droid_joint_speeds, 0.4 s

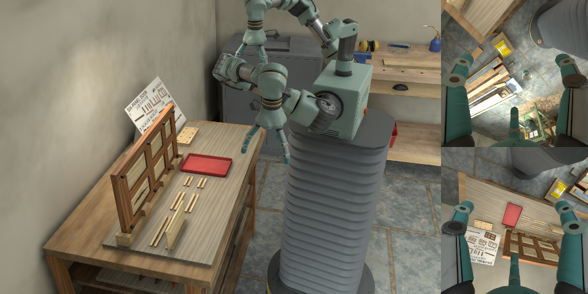R joints 138 8 -99 85 -81 115 127, 382 21 1360, 0 0 -100, 0 100 0, 142, tips 0 -82 147, 71 41 147, -71 41 147. L joints 116 14 52 123 9 124 78, 131 487 1283, 0 0 -100, 0 -100 0, 142, tips 0 82 147, 71 -41 147, -71 -41 147. Torso joints 462. Base. Camera -258 1569 2012, 39 -75 -53, -89 -45 -3

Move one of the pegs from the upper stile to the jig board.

[0.00, 0.01, 0.00, 0.01, 0.00, 0.00, 0.00, 0.00, 0.000, 0.000, 0.000, 0.000, 0.000, 0.000, 0.000, 0.000, 0.000, 0.00, 0.00, -0.01, 0.01, 0.00, 0.00, 0.00, 0.00, 0.000, 0.000, 0.000, 0.000, 0.000, 0.000, 0.000, 0.000, 0.000, 0.000, 0.038, 0.054, 0.358]
